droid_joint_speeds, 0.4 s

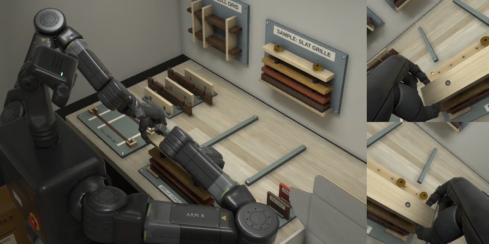R joints 81 45 -76 137 52 -96 86, 382 -118 993, 0 5 -100, 100 1 0, 21, tips 15 22 124, 16 72 125, 6 45 63, -10 43 56, -22 42 51. L joints 125 42 -123 138 59 -67 105, 380 130 992, 0 -5 -100, -100 0 0, 22, tips 15 -21 124, 15 -71 125, 7 -45 63, -10 -43 56, -22 -42 51. Torso joints 298. Base. Camera -300 -1000 2040, 46 65 -61, 79 -61 -6

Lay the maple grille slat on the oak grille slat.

[-0.04, 0.01, -0.03, 0.00, -0.06, 0.03, 0.00, 0.93, 0.000, 0.000, 0.000, 0.000, 0.000, 0.000, 0.000, 0.000, 0.000, 0.000, 0.000, 0.000, 0.000, 0.000, 0.000, -0.06, -0.01, -0.02, 0.01, -0.08, -0.01, 0.04, 0.93, 0.000, 0.000, 0.000, 0.000, 0.000, 0.000, 0.000, 0.000, 0.000, 0.000, 0.000, 0.000, 0.000, 0.000, 0.000, 0.000, 0.000, 0.000, 0.000]
